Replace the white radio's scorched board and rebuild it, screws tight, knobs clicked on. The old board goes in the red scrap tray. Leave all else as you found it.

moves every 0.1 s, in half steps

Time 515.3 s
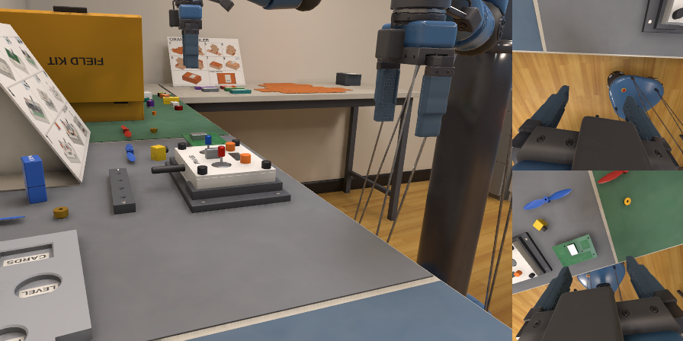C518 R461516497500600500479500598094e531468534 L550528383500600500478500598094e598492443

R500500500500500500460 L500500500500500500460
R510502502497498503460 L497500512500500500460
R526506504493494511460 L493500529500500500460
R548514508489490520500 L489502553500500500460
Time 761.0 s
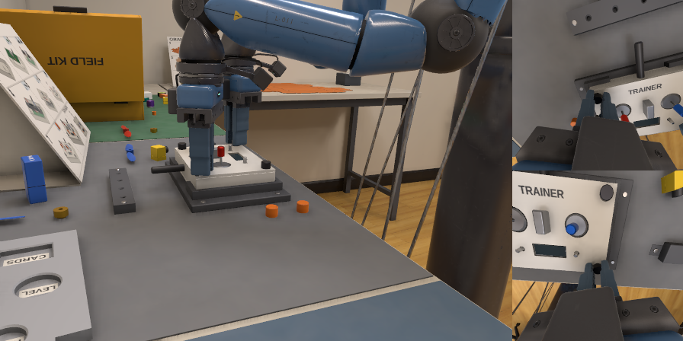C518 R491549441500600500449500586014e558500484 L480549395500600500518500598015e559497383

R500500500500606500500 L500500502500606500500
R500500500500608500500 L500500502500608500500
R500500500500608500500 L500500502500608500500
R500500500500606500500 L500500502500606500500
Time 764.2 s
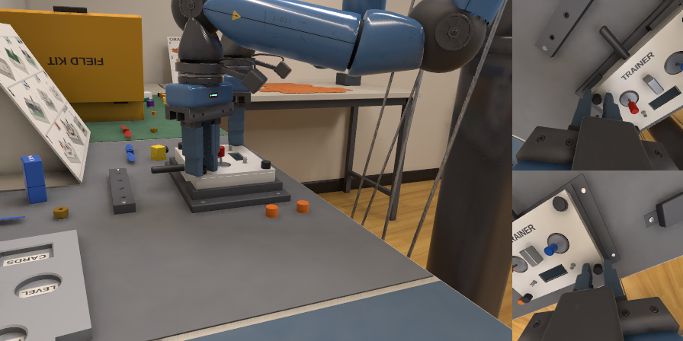C518 R491549441500600500481500598023e558501484 L480549396500600500551500586023e559497383

R500500500500394500500 L500500500502394500500
R500500500500392500500 L502500499500392500500
R502500500500392500500 L502498500500392500500
R502500500500392500500 L500498500500392500500
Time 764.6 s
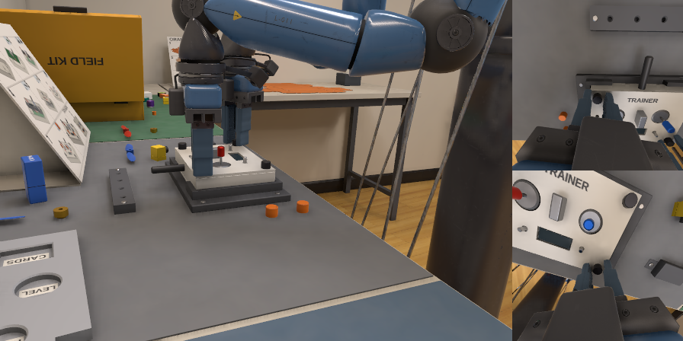C518 R491549441500600500421500561023e558501484 L480549396500600500481500598023e559497383

R500500500500392500500 L500500500500392500500
R500498500500392500500 L500500500500392500500
R500498500500394502500 L500500500500394500500
R500500500500392502500 L500500500500392500500
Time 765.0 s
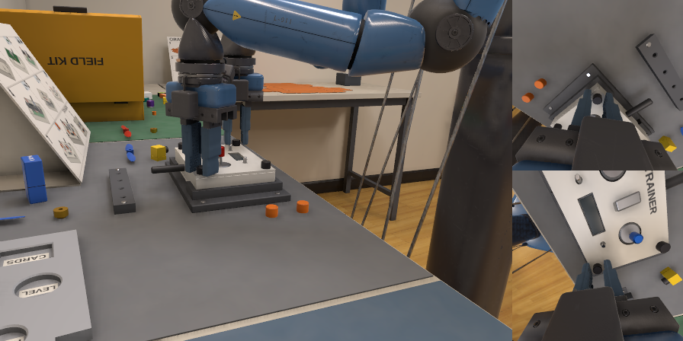C518 R491549441500600500401500483023e558500484 L480549396500600500415500552023e559497383

R500500500500392500500 L500498500500392500500
R500500500500392500500 L500498500500392500500
R500500500500392500500 L500500500500392500500
R502500500500392500500 L500500500500392500500
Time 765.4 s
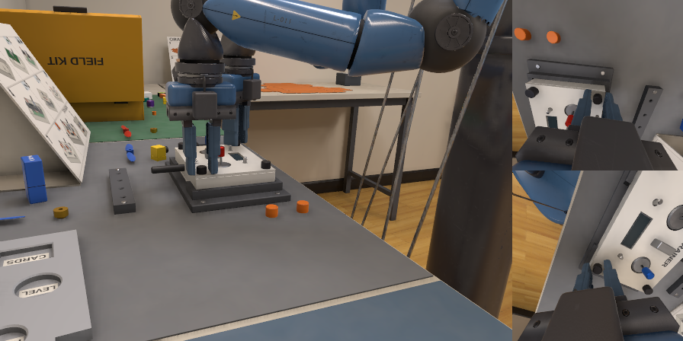C518 R491549441500600500455500411023e558501484 L480549396500600500407500462023e559497383

R500498500500394500485 L500500500500394502485
R500498500500394500500 L502500500500394502500
R500500500500400500500 L502500500500400500500
R500500500500438500500 L500498500500438500500
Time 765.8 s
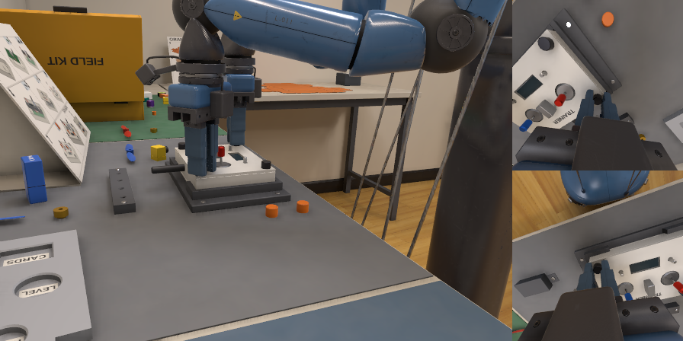C518 R491549441500600500528500404015e557501484 L480549396500600500458500409015e559497383

R500500500500478500500 L500498500500480500500
hold
hold
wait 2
R500500500500546502500 L500498502500546500500
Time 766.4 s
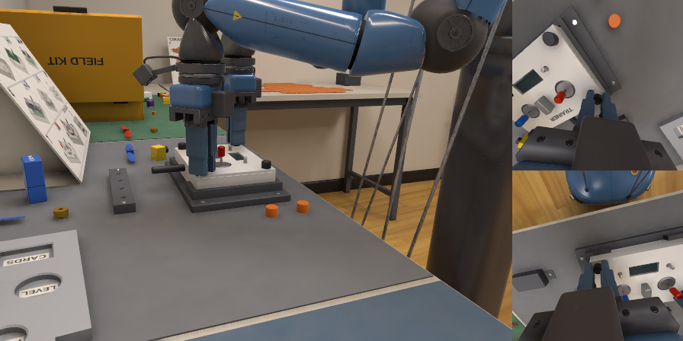C518 R491549441500600500533500405014e557501484 L480549396500600500461500408014e559497383

R500500500500592502500 L500498502500592500500
R500500500500486500500 L500500500500486500500
hold
L502500500500474500500
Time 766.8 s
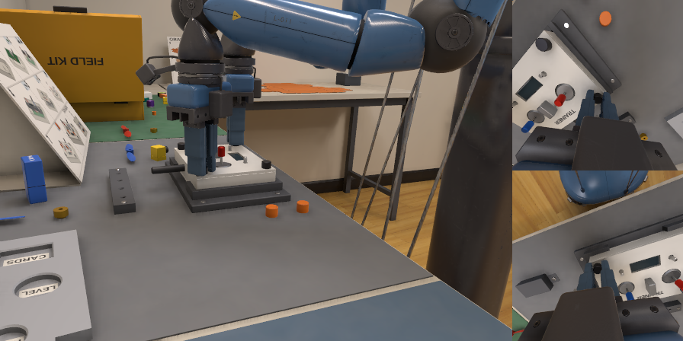C518 R490549441500600500524500403014e558500484 L480549396500600500453500412015e559497383

hold
L500500500
R502500500500506500500 L500500500500506500500
R502500500500542500500 L500500500500542500500
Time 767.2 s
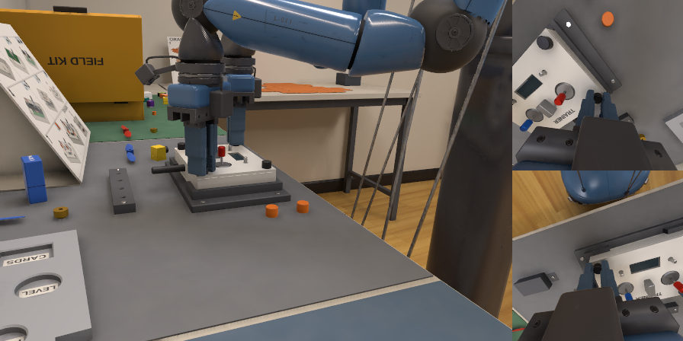C518 R491549441500600500523500403014e558500484 L480549396500600500453500412015e559497383

R500500500500584500500 L500500500500584500500
R500500500500604498500 L500500500500604500500
R500500500500610500500 L502500500500610500500
R500500500500610500500 L502500500500610500500
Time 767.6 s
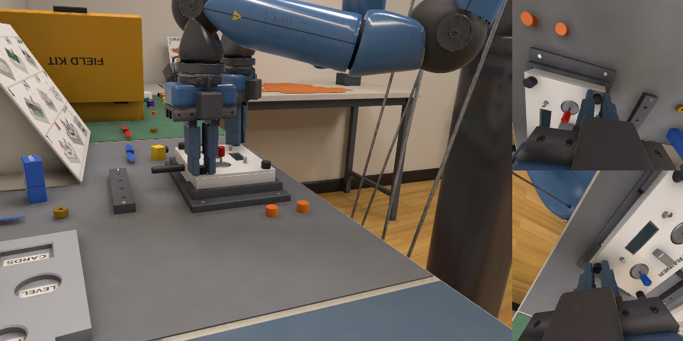C518 R491549442500600500453500412015e558500484 L480549396500600500406500466015e559497383

R500498500500610500500 L502500500500610500500
R500498498500610500500 L502500500500610498500
R500498498500604500510 L500500498500604498510
R498498500500568500500 L500500498500568500500
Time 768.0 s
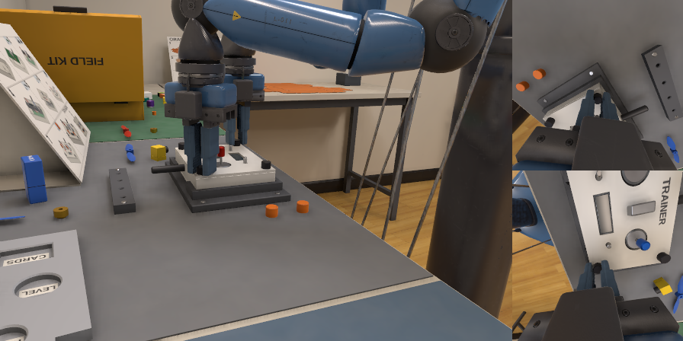C518 R491549442500600500403500474015e558501484 L480549396500600500411500545015e559497383

R498500500500526500500
L500498500500504500500
hold
hold
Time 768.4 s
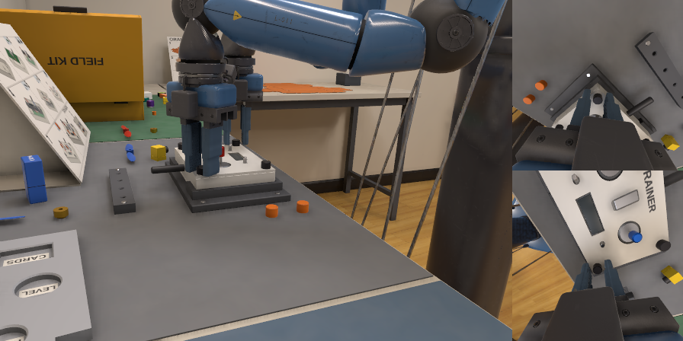C518 R491549441500600500401500485025e557500484 L480549395500600500416500555025e559497383

hold
hold
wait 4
R502482500 L500482500
R503466503500502500500 L504466501500502500503
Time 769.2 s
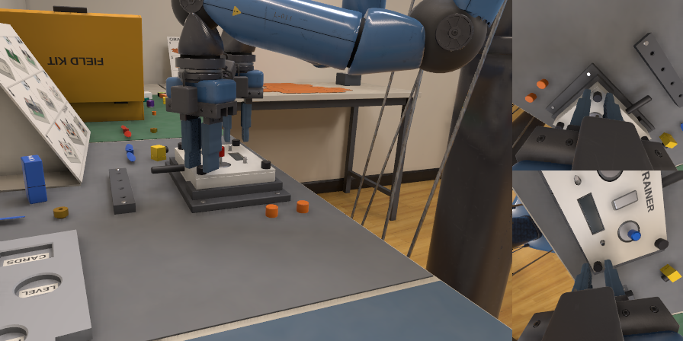C518 R491546442500600500401500485025e557501484 L480546396500600500416500555025e559497383

R505464512499516504500 L519466497500508500500
R512474526499536506500 L539476493500518500500
R522494545496564509500 L561498488500530500500
R527512558490588514500 L581522483500538500500
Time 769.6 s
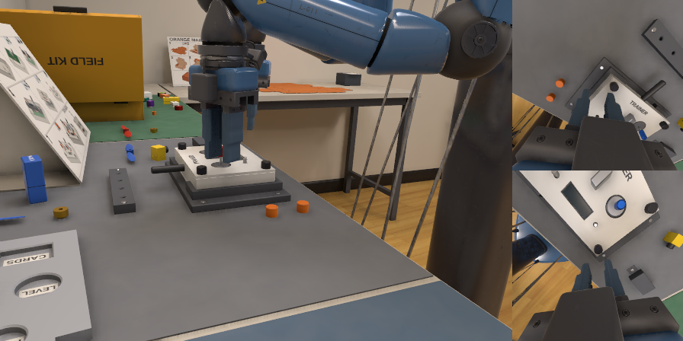C518 R494543449494600498403494523025e564500488 L490544393500600500427500568028e566499382

R531520566486598515500 L593534482500542500500
R532520568484600513500 L595534483500544500500
R531522566483598512500 L593534482498544500500
R528522563481592512500 L583532482498540500500
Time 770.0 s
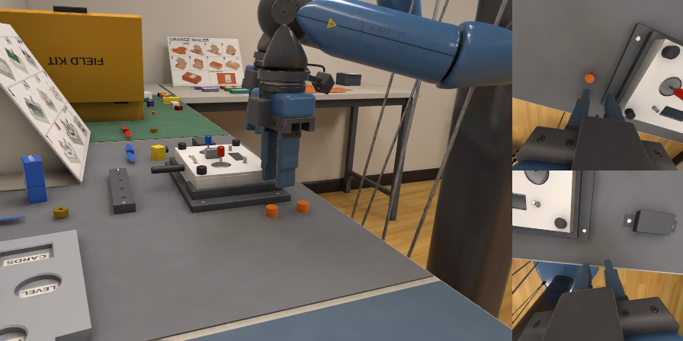C518 R500547462483598495439493579025e584495495 L509551390500600500450500587028e588500379

R521516549483572508500 L561524487500530498500
R515510533488548505500 L539516491500520498500
R506506516493524502500 L519508497500510500500
L504502499
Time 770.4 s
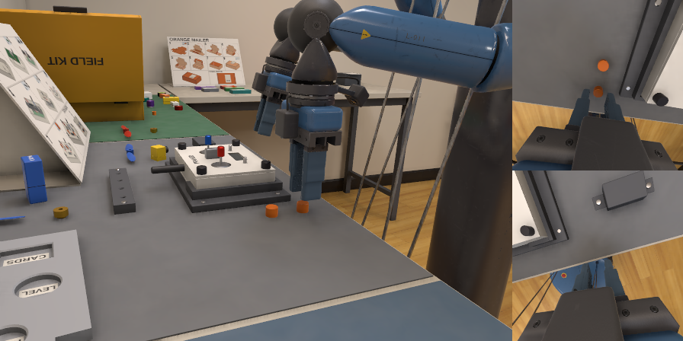C518 R504550470476597493475501597025e596491493 L519554388500600500466500594028e598499377

hold
hold
L500512502
L500524502
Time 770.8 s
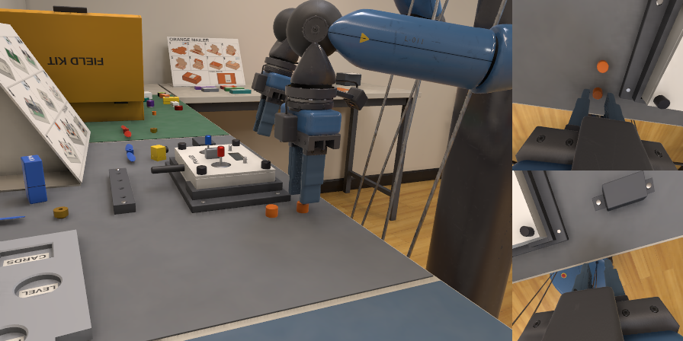C518 R504550470476597493474500597025e596491493 L519556388500600500465500594028e598499377

L500526500
L498522500
L500514500
hold
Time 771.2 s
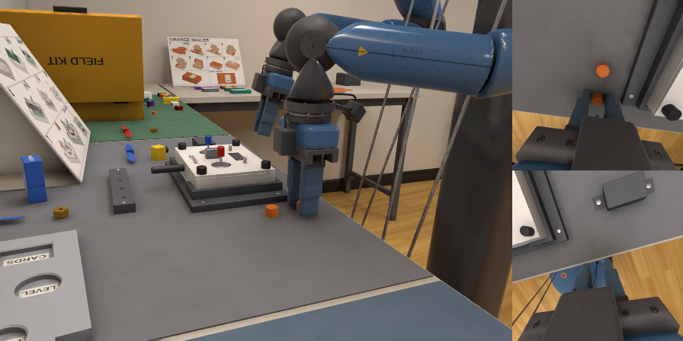C518 R504550470476597493474500597025e596491493 L518560388500600500465500594028e598499377

hold
L500498500500500500472
hold
L500500500
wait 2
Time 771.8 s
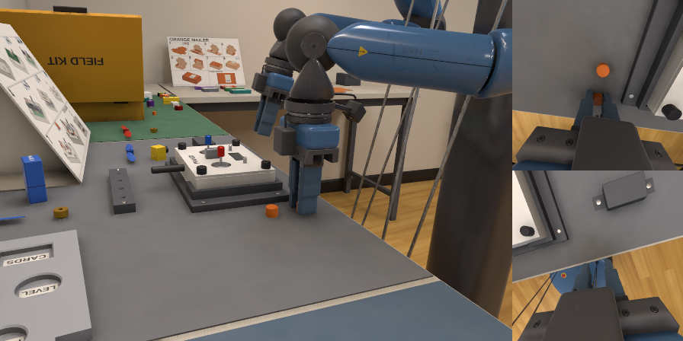C518 R504550470476597493474500597025e596491493 L518560388500600500465500594017e598499377

hold
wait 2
L500480500
L497458503
L487440517
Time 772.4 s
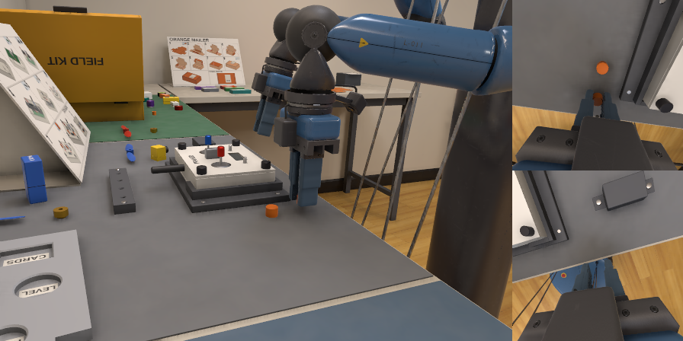C518 R504550470476597493474500597025e595491493 L518556388500600500465500594017e598499377

L477430535
L461444558
L448464576
L442482584
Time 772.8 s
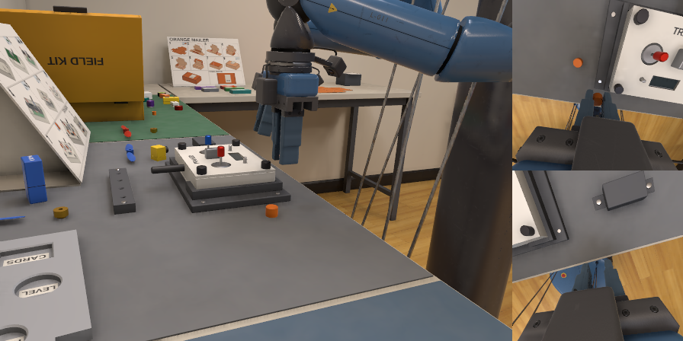C518 R504550470476597493474500597025e596491493 L510544400500600499465500594017e586501379

L439492588
L441496588
L441496586
L445496579
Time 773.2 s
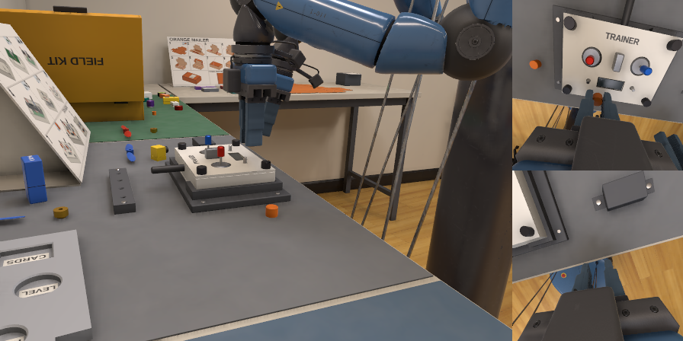C518 R504550470476597493474500597025e595491493 L497543420500600499465501594017e568499387

L454498569
L470508546
L484516523
L494514507
